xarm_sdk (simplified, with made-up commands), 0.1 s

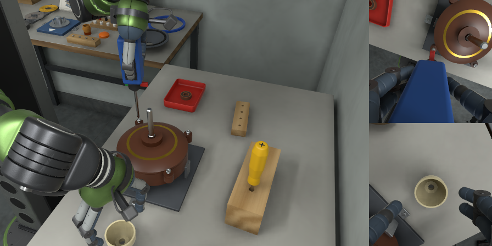R 437 -300 87, 0 0 -100, -51 -86 0, 76, tips 0 -47 146, 12 46 147, -12 46 146. L 355 -32 235, -12 3 -99, 25 -97 -6, 35, tips 0 24 143, 12 -28 146, -12 -28 146. Base. Camera 652 -562 597, -24 71 -66, 95 32 0
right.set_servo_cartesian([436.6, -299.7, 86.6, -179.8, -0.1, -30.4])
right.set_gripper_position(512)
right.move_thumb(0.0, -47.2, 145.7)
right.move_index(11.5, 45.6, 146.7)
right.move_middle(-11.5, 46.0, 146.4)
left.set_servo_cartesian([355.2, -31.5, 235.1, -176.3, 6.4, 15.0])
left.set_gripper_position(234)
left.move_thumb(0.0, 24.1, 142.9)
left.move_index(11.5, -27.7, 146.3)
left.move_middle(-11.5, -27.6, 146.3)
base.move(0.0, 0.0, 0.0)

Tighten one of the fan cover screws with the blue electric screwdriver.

right.set_servo_cartesian([436.5, -299.7, 86.7, -179.8, -0.1, -30.4])
right.set_gripper_position(516)
right.move_thumb(0.0, -47.5, 145.7)
right.move_index(11.5, 45.9, 146.7)
right.move_middle(-11.5, 46.4, 146.4)
left.set_servo_cartesian([355.1, -31.6, 227.5, -176.2, 6.1, 15.0])
left.set_gripper_position(132)
left.move_thumb(0.0, -14.1, 122.7)
left.move_index(11.5, 9.1, 130.9)
left.move_middle(-11.5, 9.2, 129.4)
